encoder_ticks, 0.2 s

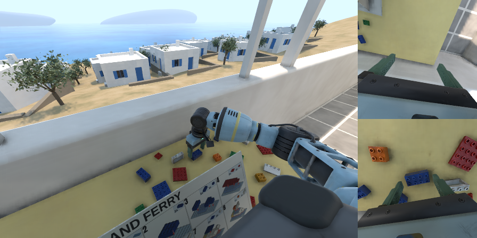R joints 83 51 -61 90 68 -89 25, 536 -351 39, 1 0 -100, -14 99 0, 77. L joints 144 61 -84 99 107 -115 42, 463 367 399, 1 0 -100, 0 100 0, 110. Torso joints 378. Base. Head -31 37. Camera 199 -45 575, 69 -41 -60, -51 -86 0
2987,2630,1354,3068,2822,1041,2332,77,3684,2745,1090,3170,3262,745,2522,110,378,0,0,2048,1696,2467

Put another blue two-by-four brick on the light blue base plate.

2972,2624,1351,3055,2811,1060,2327,77,3684,2745,1091,3170,3263,745,2522,110,378,0,0,2048,1696,2467
